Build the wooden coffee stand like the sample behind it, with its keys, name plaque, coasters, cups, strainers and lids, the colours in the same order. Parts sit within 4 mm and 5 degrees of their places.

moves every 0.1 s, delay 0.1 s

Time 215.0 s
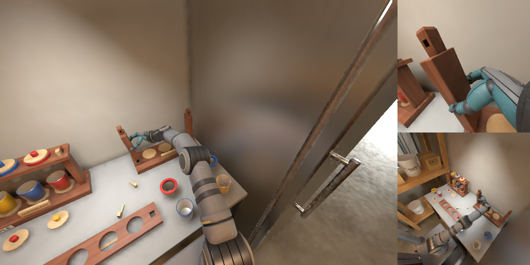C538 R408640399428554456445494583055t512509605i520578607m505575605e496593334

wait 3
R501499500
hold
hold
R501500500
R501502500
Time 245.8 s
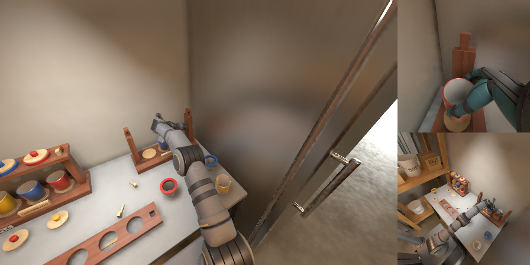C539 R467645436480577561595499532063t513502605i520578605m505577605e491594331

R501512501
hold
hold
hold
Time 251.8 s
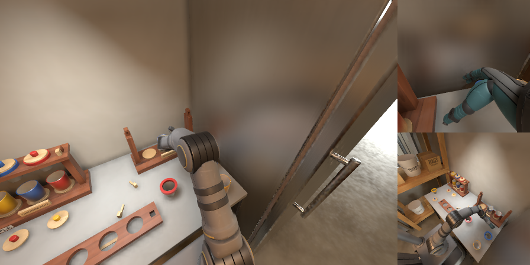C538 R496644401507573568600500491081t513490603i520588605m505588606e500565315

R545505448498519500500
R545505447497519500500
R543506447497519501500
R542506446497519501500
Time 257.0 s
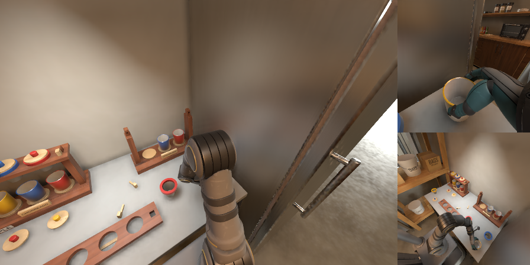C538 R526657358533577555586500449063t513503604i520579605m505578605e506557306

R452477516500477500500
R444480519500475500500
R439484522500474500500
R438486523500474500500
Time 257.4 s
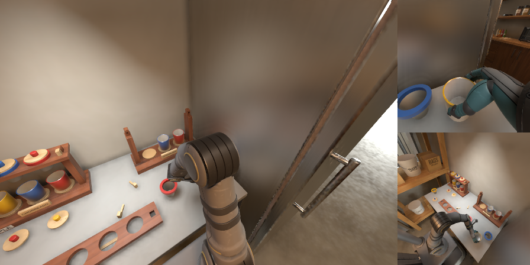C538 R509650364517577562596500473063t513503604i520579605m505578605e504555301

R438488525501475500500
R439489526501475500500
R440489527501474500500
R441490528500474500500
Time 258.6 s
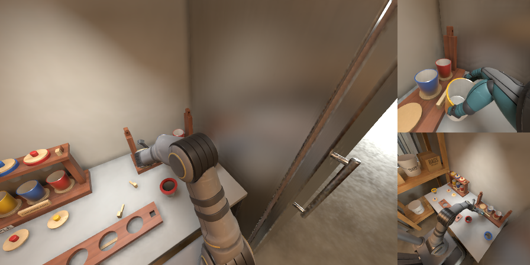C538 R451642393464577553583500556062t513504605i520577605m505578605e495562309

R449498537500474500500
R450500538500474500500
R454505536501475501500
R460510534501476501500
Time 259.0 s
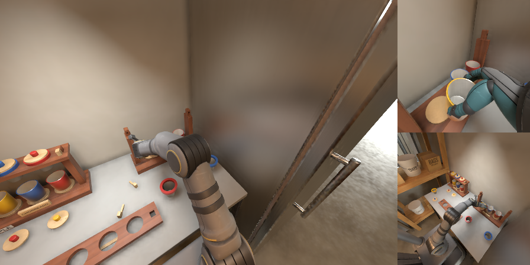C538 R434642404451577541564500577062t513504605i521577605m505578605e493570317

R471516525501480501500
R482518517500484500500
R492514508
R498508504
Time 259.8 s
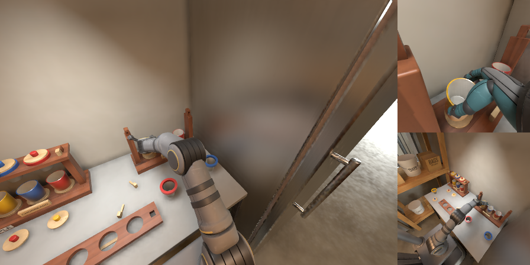C538 R426648411443577529546500589062t513504605i521577605m505578605e491577323

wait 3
R501498500
hold
hold
Rt502516499m499493500
hold
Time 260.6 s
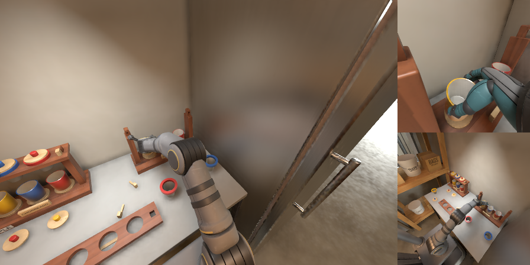C538 R426648411443577529546500589062t513504605i521577605m505578605e491577323

hold
R500500501499500497500
R499501502497500494500
R498503503496500491500
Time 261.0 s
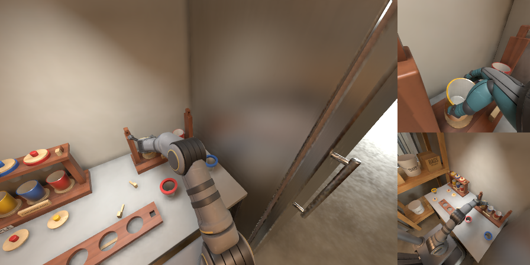C538 R426648411444578529546500589061t513504604i520577605m504578605e491578324

R498504503495500490500
R498504503495500490500
R498505503495500491500
R499505502496500492500
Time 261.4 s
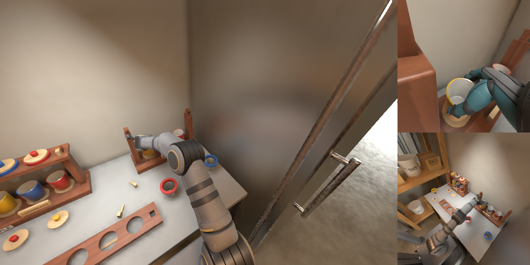C538 R425649412453585525546500589061t514504604i520577605m504578605e490582326

R499504501
R500503501499500497500
R500502500
R500502500
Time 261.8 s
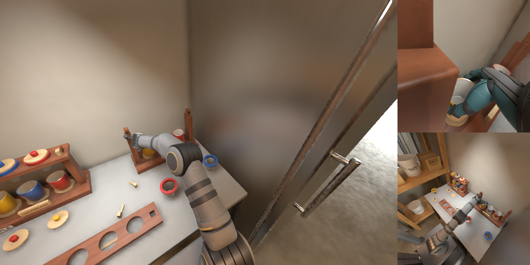C538 R425651412458588522546499589061t514504604i520577605m504578605e489584327

Rt500516500m501493500
hold
hold
hold
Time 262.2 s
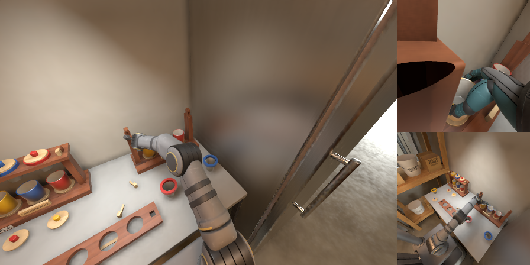C538 R425652412458588522546499589062t513504605i520577605m505578605e489585327

hold
R501500500t500508500i500496500m500496500
Rt500500499i500499500m500499500
Rt500499500i500501500m500501500
Rt500499500i500502500m500502500
Rt500499501i500503500m500503500
Rt500498500i500503500m500503500
Rt500490499i499506500m500508500
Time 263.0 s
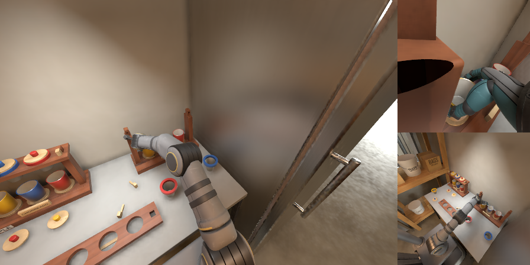C538 R425652412458588522546499589068t513500605i521581605m505581605e489584327

hold
hold
Ri500503500
hold
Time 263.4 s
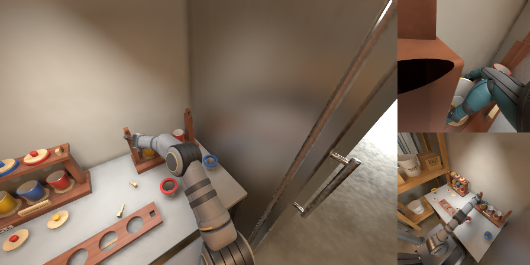C538 R425652412458588522546499589081t513491604i520586605m505588605e489584327

hold
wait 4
R500495501
R501487501
R501479499
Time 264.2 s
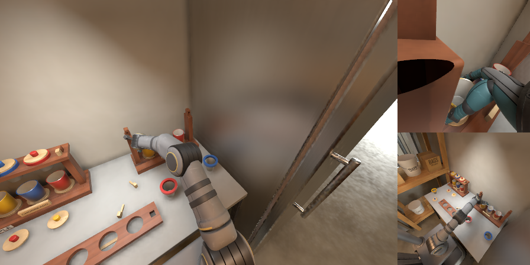C538 R425651412458588522546499589081t513491603i520586605m505588605e489584327

R503473496
R504474489500501500500t500509501i500496500m500495500
R507479480500502500500t500514501i500490500m500489500
R507486468500504500500t500508501i500490500m500488500
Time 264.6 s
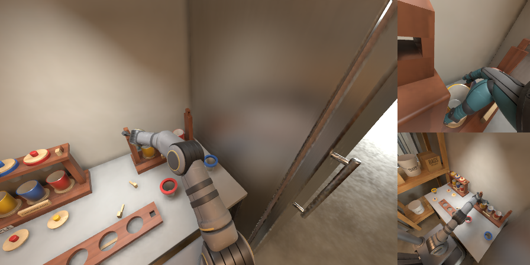C538 R426643410458588523546499589077t513495604i520584606m505585605e491579324

R506492457501505500500t500505500m500494500
R503496447501507500500t500503500i500501499m500495500
R499500440502509499500t500501500m500499500
R494503435501510499500t500506500i500499500m500497500
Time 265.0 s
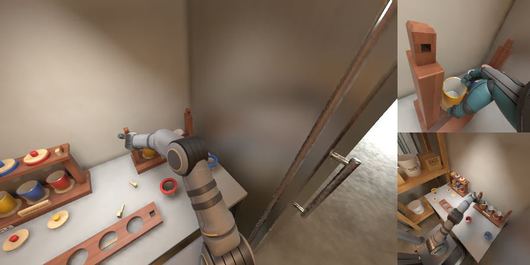C538 R427641396459588526552498586061t513503605i520576606m505576605e492569316

R489505432501511499500t499501500i500499500
R485506431501511499500t500503500
R482507430502510499500t500509500i500496500m500495499
R480509431502510499500t500499500i500498500m501500500
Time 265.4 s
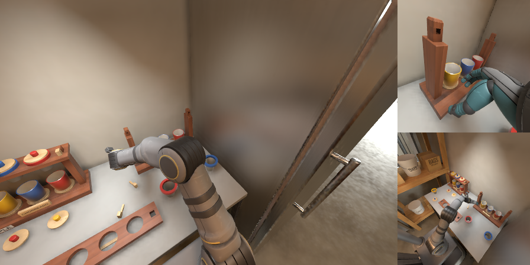C538 R423642375464587532561496579057t513506605i520576606m505574605e488565308

R480510431502509500500m500501500
R479511432502509501500
R479512432503509501500m500501500
R479513433503509501500
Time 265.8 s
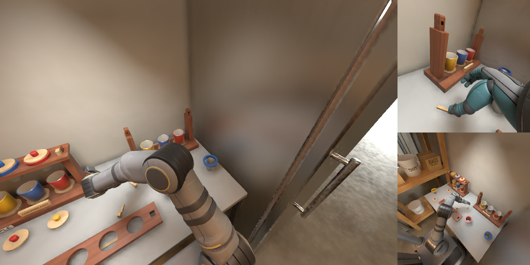C538 R417645353467586538569495572056t513505605i520574606m505574605e480567303

R480514433503509501500
R481514433503508502500
R483516433503508502500
R484517433503507502500
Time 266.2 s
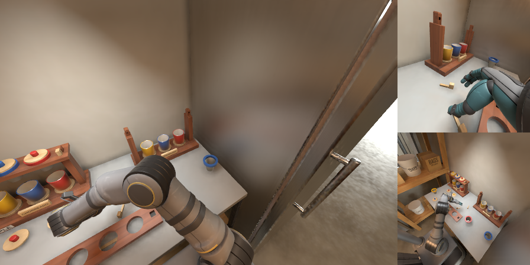C538 R410650331470584545576493565056t513505605i520574606m505574605e470573297

R486518433503507501500
R488518433503507501500
R491519434502506501500
R493518441501504501500
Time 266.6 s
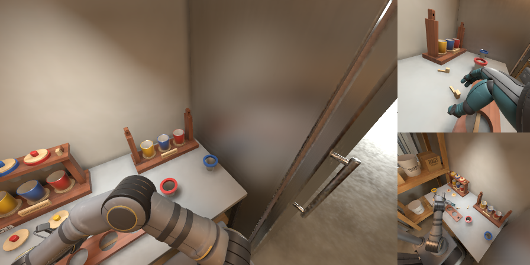C538 R405656309473582550581492558056t513505605i520574606m505574605e461582288

R496517453
R499513469500501500500
R500508484
hold
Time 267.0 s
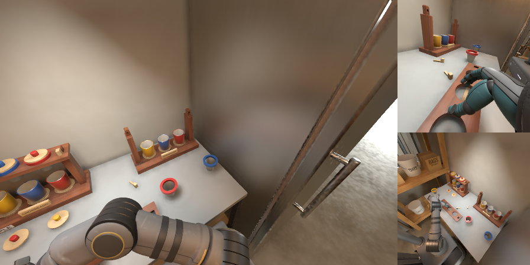C538 R404661294474582552583492555056t513505605i520574606m505574605e457588282

hold
hold
R501500501
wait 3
R500508502
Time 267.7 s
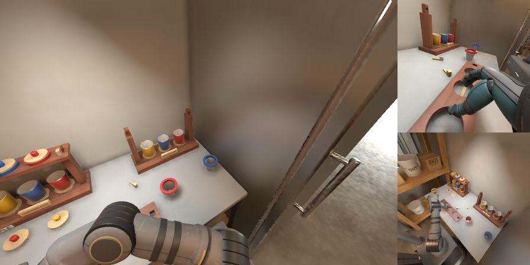C538 R404662294474582551583492555056t513505605i520574606m505574605e457588282

R500516502
R501521502
R501520502
R501517502
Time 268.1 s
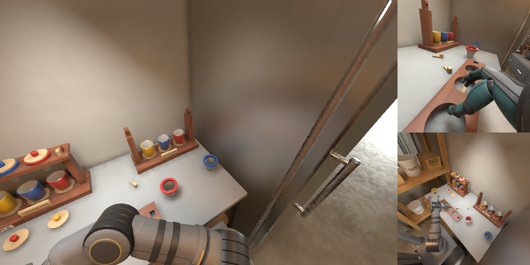C538 R404667294474582551583491555056t513505605i520574606m505574605e455591282

R501514501
R501509501
R501505501
R501503501
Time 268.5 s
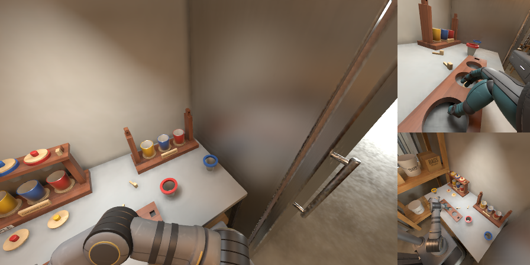C538 R404671294474582551583492555056t513505605i520574606m505574605e455593282

hold
hold
Rt500502500i500498500m500497500
Rt500504500i500496500m500495500
Rm500495500
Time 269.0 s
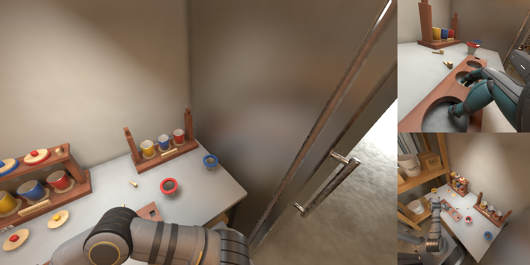C538 R404672294474582551583492555055t513505605i520573606m505573605e454594282

Rt500504500i500496500m500495500
Rt500504500i500496500m500495500
Rt500504500i500496500m500495500
Rt500504500i500495500m500495500
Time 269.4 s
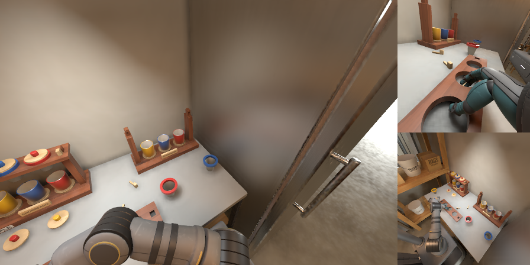C538 R404672294474582551583492555045t513510605i520568606m505566605e454594282

Rt500504500i500495500m500495500
Rt500504500i500495500m500495500
Rt500504500i500494500m500495500
Rt500505500i500494500m500495500
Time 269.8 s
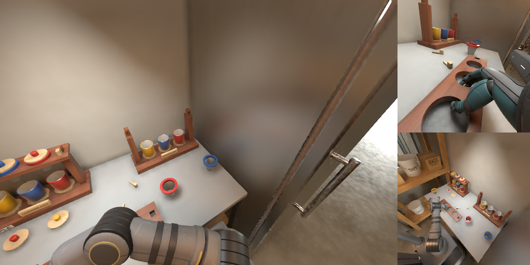C538 R404672294474582551583492555035t513514605i520562606m505561605e454594282

Rt500505500i500494500m500501500
Rt500504499i500498499m500498499
Rt501512497i499494498m500494498
Rt501520495i499490497m500490497
Rt502522494i499489497m499489496
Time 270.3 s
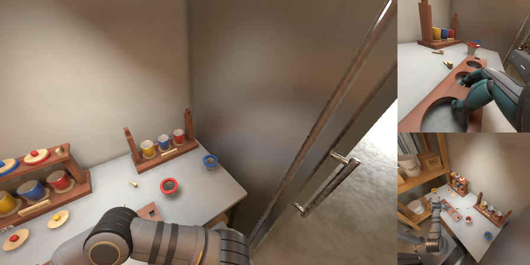C538 R404672294474582551583492555029t513518604i520559605m505559605e454594282

Ri499488497
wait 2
R500488502
R500476505
R500461516
R501452528
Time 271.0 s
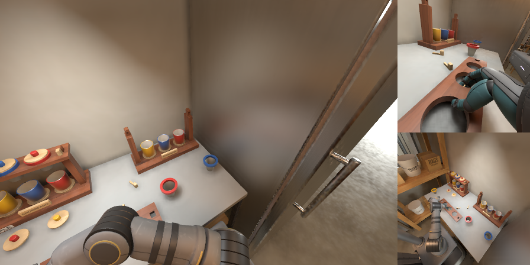C538 R404668295474582551583492555029t514518604i520560605m505558605e456590283

R502448539
R503449546t499521494i499487497
R504451551
R505453554
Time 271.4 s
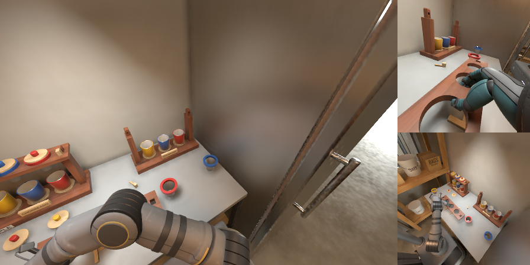C538 R404652307473582551583492555029t514518604i520560605m505558605e463579289

R506455556501501499500
R508457556
R509458557
R511459557
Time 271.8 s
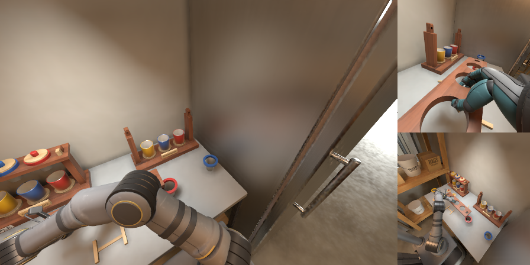C538 R406638325474582551583492555029t514518604i520559606m505558605e470572294

R513460558
R514461558501501500500
R516463559
R517464559
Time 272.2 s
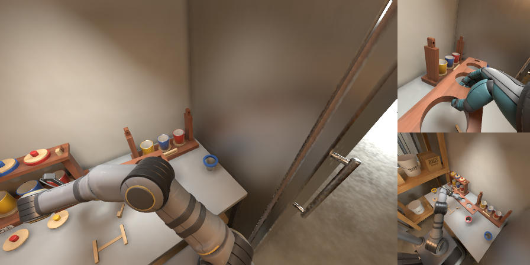C538 R409625343474582551584492554029t514518604i520559606m505558605e477568298

R519465560
R520467560500500500500
R522469560500501500500
R523471561t499521494m501490497
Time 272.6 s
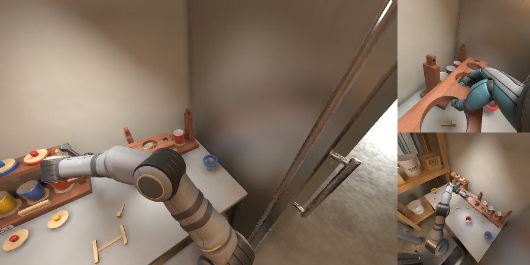C538 R415615362474582551584492554029t514518604i520559606m505558605e482566303

R524473561
R525475561
R526478562
R527481563
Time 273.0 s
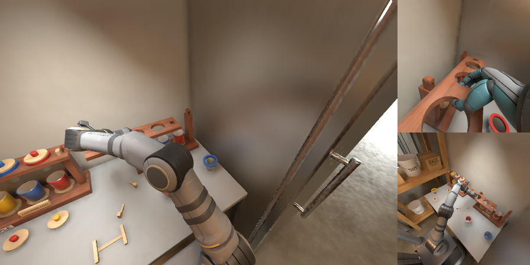C538 R423606382475582551584493553029t512518604i520559606m506559606e484568308

R527486564501500499500
R526489564
R525495563
R522501559
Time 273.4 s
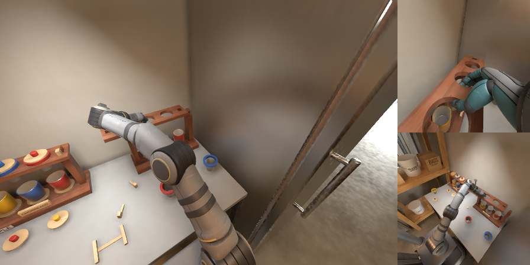C538 R431602403475582551584492553029t512518604i520559606m506559606e484575316

R517510546
R512516532
R506513517
R503507507t502521495m499489496
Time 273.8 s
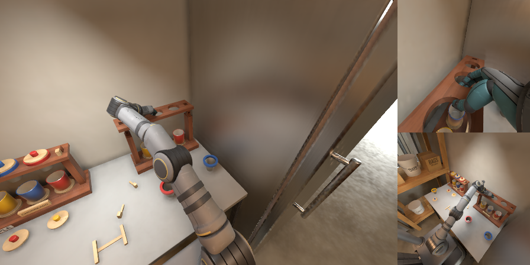C539 R435607415475582551584492554029t512518604i520559606m506559606e481585320

hold
hold
R501499500501500499500
hold
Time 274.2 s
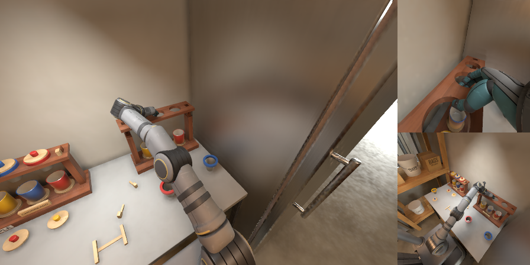C539 R435608416475582551584492554029t513517604i520559606m506559606e481586321

hold
hold
R501499499
R501501499501501498500
R501502499
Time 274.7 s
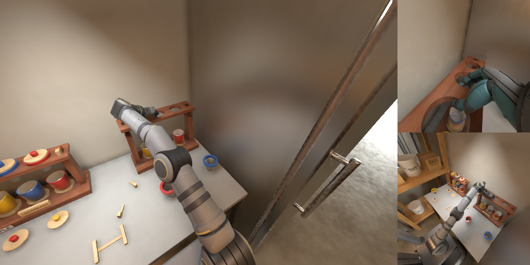C539 R435608416475582552584491554029t513517605i520559606m506558606e481585320

R501502499500501498500
hold
hold
R501498500
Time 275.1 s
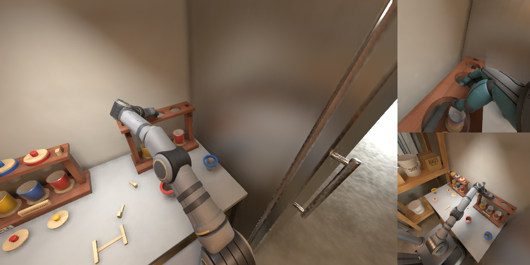C539 R436609416477582552584490553029t513517605i520559606m506558606e481586321

Rt502522494
hold
hold
hold
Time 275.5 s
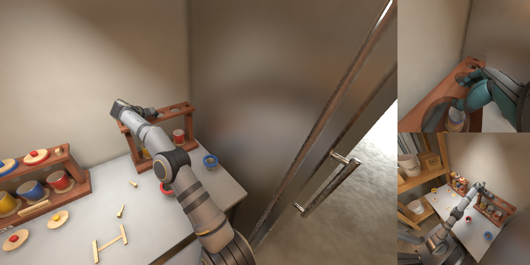C539 R436609416477582552584490553029t513517605i520559606m506558606e481587321

R501501500500501498500
R502503500500501497500
R502505500
R502505500501501498500
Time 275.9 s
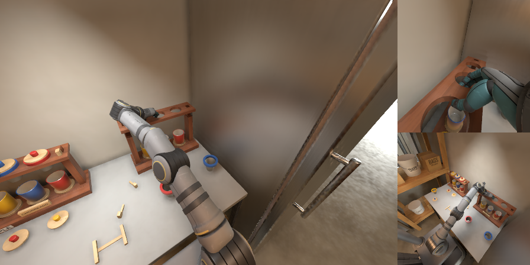C538 R437609418480583552585488552029t514517605i520559606m506558606e480587323

R501506500
R501506500
R501507500
R501505500
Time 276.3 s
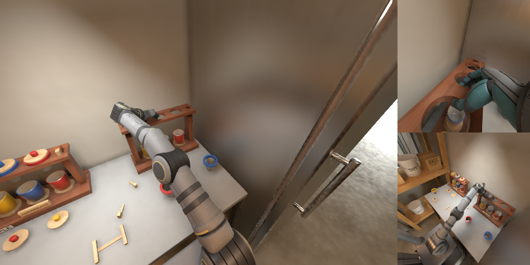C538 R437612418481583553585487551029t514518604i520559606m506558606e480587323

hold
hold
hold
hold
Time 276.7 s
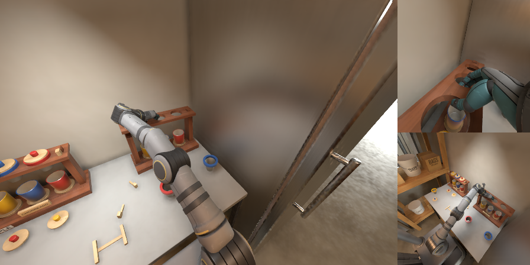C538 R437612419480583553585488551029t515518604i520560606m506559606e480587323

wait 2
R501498499
R501496499
R501493499t499521494
R501491500
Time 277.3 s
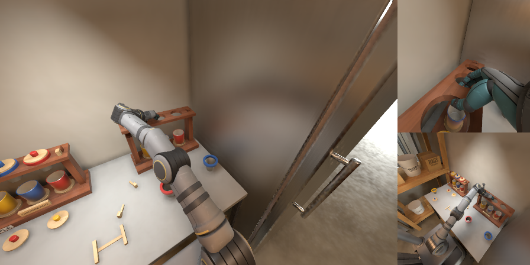C539 R436613416480583552584488552029t514518604i520560606m506559606e480587321

R501491500
R501493500
hold
hold
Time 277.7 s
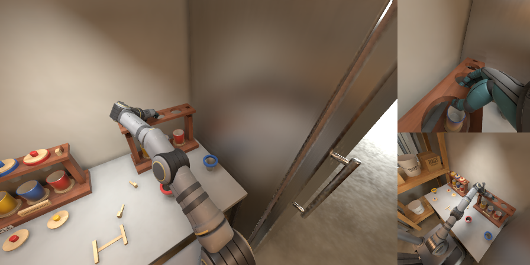C539 R436611416480583552584487552029t513518604i520559606m506559606e479588321

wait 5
R502499499
R502500499500499499500
R501502499
R501504499501499498500
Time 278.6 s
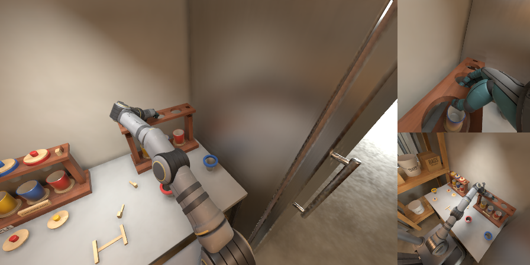C539 R436611416480583552584487553029t513518604i520559606m506559606e480587321

R500506499501500498500
R501504499501500498500
R501502500
R501500500501500499500
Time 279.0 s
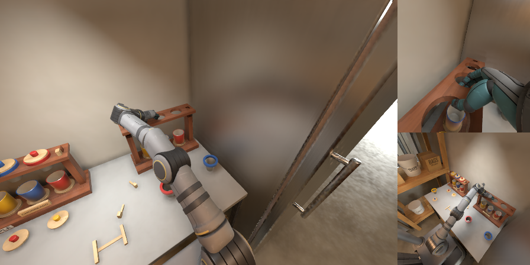C538 R437612418482583553584485552029t513518604i520559606m506559606e480586323

hold
hold
hold
hold
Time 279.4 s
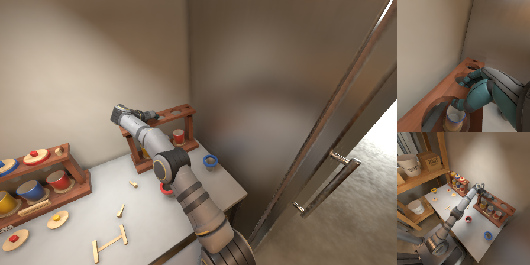C538 R437612418482583554584485552029t513518604i520559606m506559606e480586323

R501499500
R501501500
R501504500
R501506500
R501506500
R501506500
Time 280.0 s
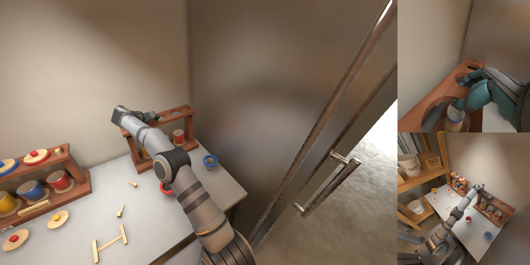C538 R437614418482583554584485552029t513518604i520559606m506559606e481586323

R501506499
R501506499
R501506500
R500506500
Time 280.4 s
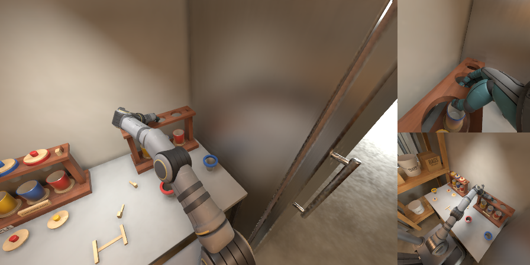C538 R437617418482583554584485552029t513518604i520559606m506559606e481585323

R500506500
R500506500
R501507500501500499500
R501507500
